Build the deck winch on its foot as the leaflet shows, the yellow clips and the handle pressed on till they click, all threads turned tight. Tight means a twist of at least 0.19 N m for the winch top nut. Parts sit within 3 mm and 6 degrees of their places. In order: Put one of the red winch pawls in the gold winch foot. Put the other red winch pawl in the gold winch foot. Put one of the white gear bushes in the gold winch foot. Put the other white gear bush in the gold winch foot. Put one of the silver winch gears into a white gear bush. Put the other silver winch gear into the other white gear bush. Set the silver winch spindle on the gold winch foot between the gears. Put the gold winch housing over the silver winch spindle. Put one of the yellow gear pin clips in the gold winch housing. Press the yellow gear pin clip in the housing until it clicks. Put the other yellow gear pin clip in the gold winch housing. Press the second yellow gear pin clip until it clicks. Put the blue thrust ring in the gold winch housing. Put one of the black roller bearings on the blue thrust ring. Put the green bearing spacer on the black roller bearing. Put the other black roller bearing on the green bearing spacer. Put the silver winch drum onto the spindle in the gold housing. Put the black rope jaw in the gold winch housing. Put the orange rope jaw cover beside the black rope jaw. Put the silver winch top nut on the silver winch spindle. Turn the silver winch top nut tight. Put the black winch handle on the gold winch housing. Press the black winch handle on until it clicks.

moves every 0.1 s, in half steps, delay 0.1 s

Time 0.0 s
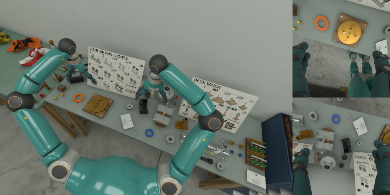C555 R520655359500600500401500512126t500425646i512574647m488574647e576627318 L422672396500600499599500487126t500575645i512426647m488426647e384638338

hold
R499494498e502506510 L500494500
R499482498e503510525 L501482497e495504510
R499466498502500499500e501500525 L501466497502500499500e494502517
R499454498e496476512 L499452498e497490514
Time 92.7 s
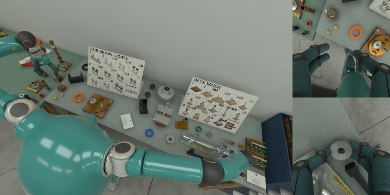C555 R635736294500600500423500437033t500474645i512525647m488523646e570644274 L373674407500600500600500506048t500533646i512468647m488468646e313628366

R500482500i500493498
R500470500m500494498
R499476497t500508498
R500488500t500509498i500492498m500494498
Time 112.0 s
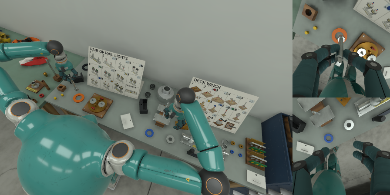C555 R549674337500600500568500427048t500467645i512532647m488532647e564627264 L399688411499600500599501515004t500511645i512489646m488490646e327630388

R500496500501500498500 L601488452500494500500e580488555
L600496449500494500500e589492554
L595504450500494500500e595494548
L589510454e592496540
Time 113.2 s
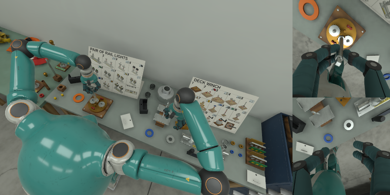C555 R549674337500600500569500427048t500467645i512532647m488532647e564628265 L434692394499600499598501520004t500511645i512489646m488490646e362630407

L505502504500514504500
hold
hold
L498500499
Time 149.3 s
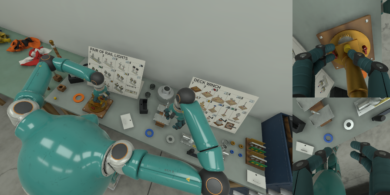C555 R549674337500600500568500427038t500472646i512527647m488526646e564628264 L444716394494600506430500429026t500522645i512479647m488479646e378657413

L502510502
L500512500
L500516500
L500518502
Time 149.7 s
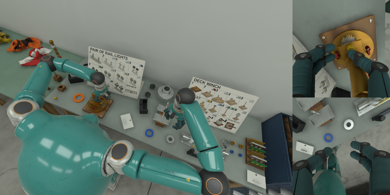C555 R549674337500600500568500427038t500472646i512527647m488526646e564628264 L445717395494600506430500429025t500522645i512479647m488479646e378658413

L500520502t500501501
L500524502
L500528502t500501502
L500532502
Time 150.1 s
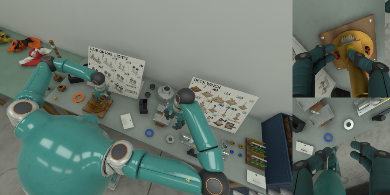C555 R549674337500600500568500427038t500472646i512527647m488526646e564628265 L445717395494600506430499429024t500521644i512479647m488479646e378658413

L499534504t500502503
Lt500503504
L501528504
L501518504t500504505
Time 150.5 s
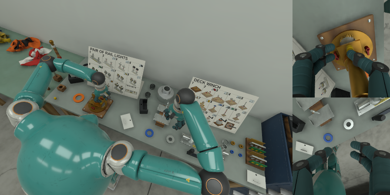C555 R549675337500600500568500427038t500472646i512527647m488526646e564628265 L445717395493600505430498429023t500520643i512479647m488479646e378658413

L501508504
L500498502t500504504
L498492502
L498486500t500504501
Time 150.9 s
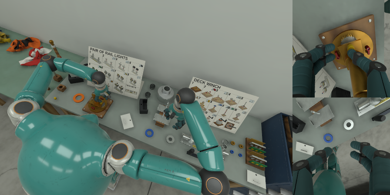C555 R550675337500600500568500427038t500472646i512527647m488526646e564628265 L445716395493600505430499429026t500522648i512479647m488479646e378658414

L500484500t500501499
Lt500498498
L500498500t500497498
Lt500498498
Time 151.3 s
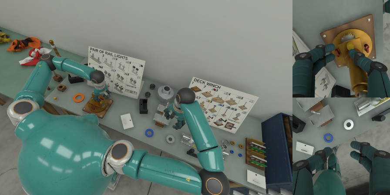C555 R549674337500600500568500427038t500472646i512527647m488526646e564628264 L445714395494600507430501429026t500523647i512479647m488479646e378656414

hold
L500486502500498500500t500502499i500498500m500498500
L499460506500496502500t500502500
L499436516500480500500
L496424530500452500500
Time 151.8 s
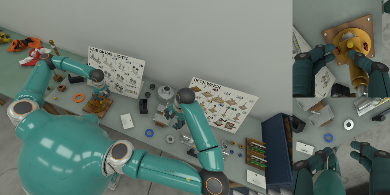C555 R549674337500600500568500427038t500472646i512527647m488526646e564628264 L445710396494600507431500428028t500523645i512478647m488478646e378654414

L489426545500432500500
L479438555500426500500
L458460557500426500500e453470491
L435484551500426500500
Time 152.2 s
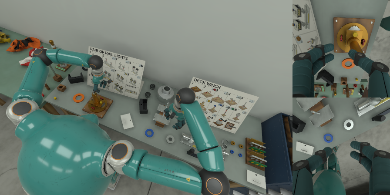C555 R550674337500600500568500427038t500472646i512527647m488526646e564628264 L442695404492600504468501405029t500524645i512477647m488478646e375645413

L419506539500426500500
L413522530498426500500
L414526524500426500500
L415530520500426500500
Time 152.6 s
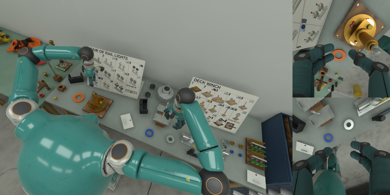C555 R549674337500600500568500427038t500472646i512527647m488526646e564628264 L426694413491600498523500403029t500524645i512477647m488478646e358644409

L414532514500426500500
L412534512500426500500
L413536508500426500500e420490450
L414538504500426500500
